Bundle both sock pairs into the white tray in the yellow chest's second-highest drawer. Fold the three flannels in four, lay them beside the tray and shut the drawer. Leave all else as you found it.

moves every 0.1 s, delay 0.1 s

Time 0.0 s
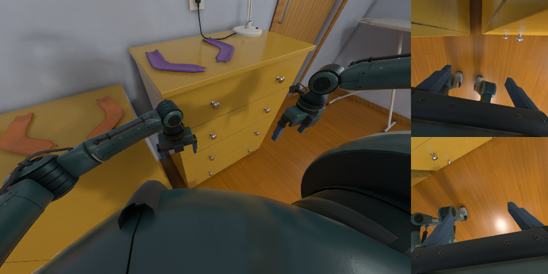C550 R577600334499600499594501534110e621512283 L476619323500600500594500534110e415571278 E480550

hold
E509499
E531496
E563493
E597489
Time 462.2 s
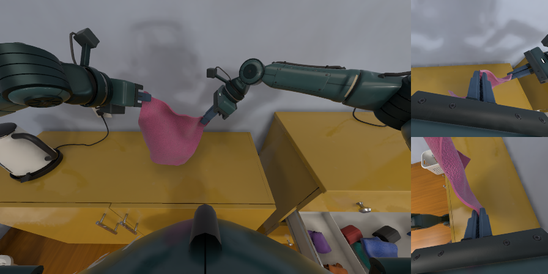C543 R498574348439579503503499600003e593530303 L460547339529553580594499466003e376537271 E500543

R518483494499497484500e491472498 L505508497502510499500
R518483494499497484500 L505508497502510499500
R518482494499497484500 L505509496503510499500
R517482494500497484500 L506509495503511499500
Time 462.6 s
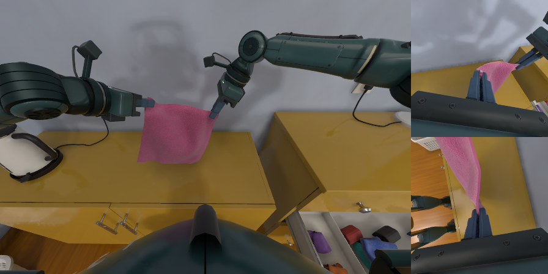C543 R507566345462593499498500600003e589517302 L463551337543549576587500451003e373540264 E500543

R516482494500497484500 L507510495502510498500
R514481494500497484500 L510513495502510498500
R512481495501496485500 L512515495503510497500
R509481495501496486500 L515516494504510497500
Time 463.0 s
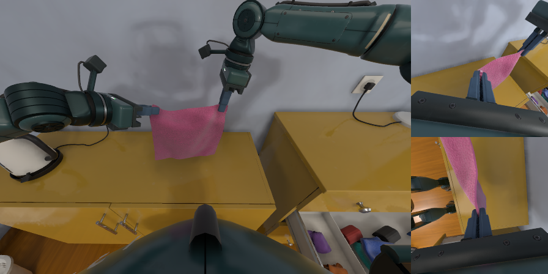C543 R512559343481598499494500600003e586510301 L466555335553546571580500440003e371542261 E500543

R508481495501496486500e483480496 L516517493504509497500
R508481495501496486500 L517518493503509496500
R508480495501496486500 L516518493503510496500
R508481495502496486500 L516518493503510497500
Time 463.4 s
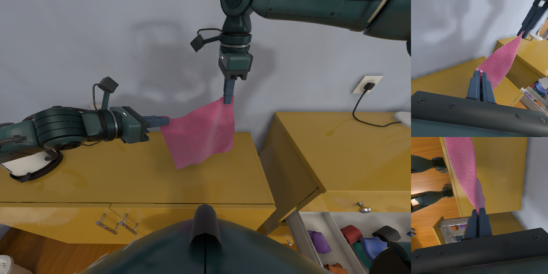C543 R517550341504600501488500599003e577501299 L474564332566538564570499428003e371547260 E500543

R508480495502496485500 L516517493503510497500
R508480495501496485500 L517518492503510497500
R507481496501497487500 L515517493503509497500
R504488497501498492500 L509511496502505498500
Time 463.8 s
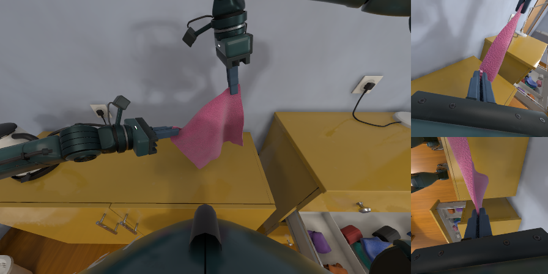C543 R520542339523597504483500599003e572496298 L480570329576533557560500420003e372550261 E500543

hold
L499502499
R502499501
L498502500
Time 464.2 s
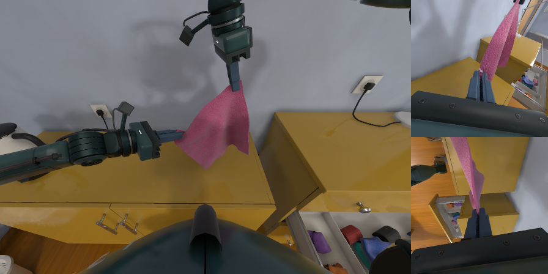C543 R520540338527596504482501598003e569495297 L482572329578530555558500418003e373552262 E500543

hold
hold
hold
hold
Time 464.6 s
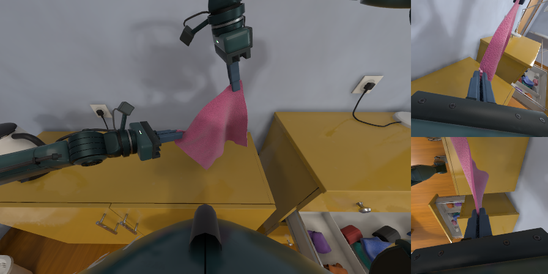C543 R520540338527596504482501598003e569495297 L482572329578530555558500418003e373552262 E500543

hold
hold
hold
hold
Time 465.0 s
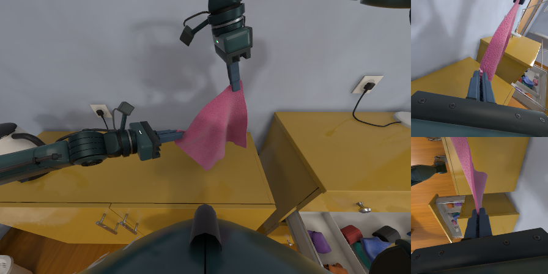C543 R520540338527596504482501598003e569495297 L482572329578530555558500418003e373552262 E500543

hold
hold
hold
L502507501500500500500
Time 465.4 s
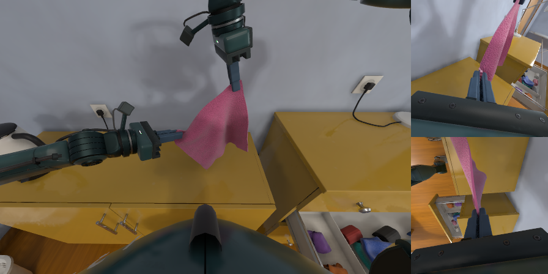C543 R520540338527596504482501598003e569495297 L482572329578530555558500418003e373552262 E500543

L506511502501500499500
L508513502501499499500
L507513502501499499500
L506513502501499499500
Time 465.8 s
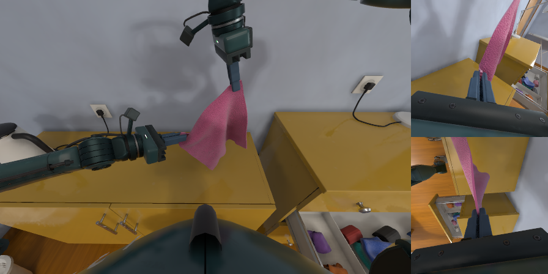C543 R520541338527596504482501598003e569495297 L485575329579527556558500418003e374557263 E500543

L505512502500499499510
L504509502500499500500
L502505501500499501516
hold
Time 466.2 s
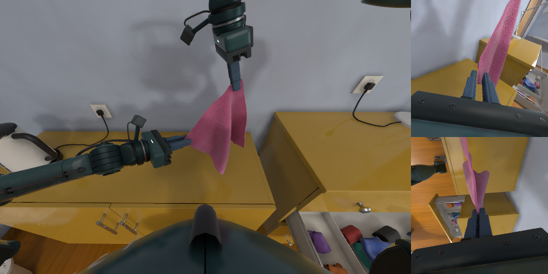C543 R520540339527596505482500598003e569495297 L488579330579525557558500419022e377563265 E500543

L500500500500500500500
hold
L500500500500500500512
L500502500
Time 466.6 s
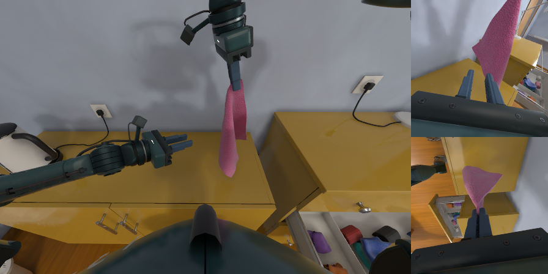C543 R520540339527596505482500598003e569495297 L488579330579525557558500419029e377563265 E500543

L499503499
L497506497500500499500
L496509495501500498500
L496511493502500498500
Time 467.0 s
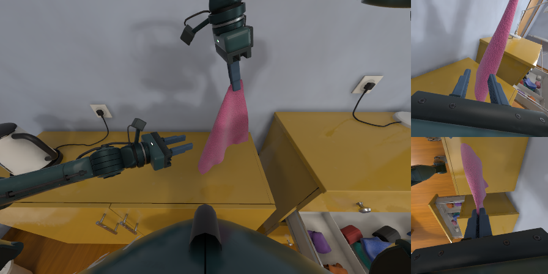C543 R520540339527596505482500598003e569495297 L487581329579524557558500419036e377564263 E500543

L495512493502500498500
L495511494502500497500
L496510495502500497500
L497507496
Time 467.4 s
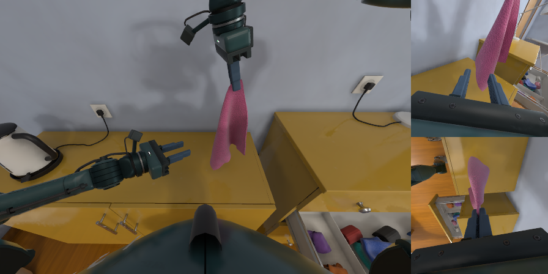C543 R520540339527596505482500598003e569495297 L485586326579519558559500419036e376569257 E500543

L498504497
L499502499
hold
hold
